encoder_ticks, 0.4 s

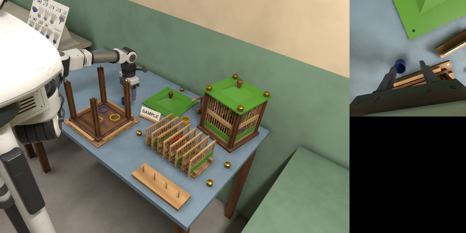R joints -56 88 104 63 85 76 4, 821 273 67, 0 -1 -100, -18 -98 1, 62. Torso joints 677. Base. Camera 13 -609 889, 63 46 -63, 63 -78 7
1410,3045,3235,2764,3017,2915,2093,62,677,0,0,2048

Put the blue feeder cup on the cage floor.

1404,3047,3235,2758,3017,2914,2086,62,677,0,0,2048
